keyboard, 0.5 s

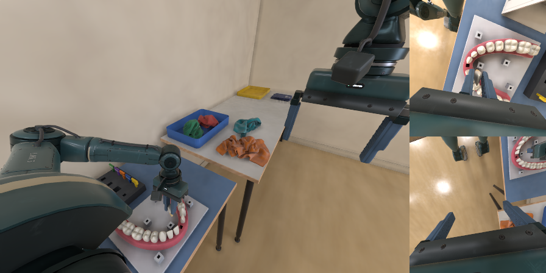R 219 153 230, 0 100 0, -82 0 58, 110. L -121 492 319, -9 98 -16, -89 0 46, 17. Base. Camera 647, 0 52 85, 100 0 0

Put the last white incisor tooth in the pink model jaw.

L> d27 s8 q5 x4
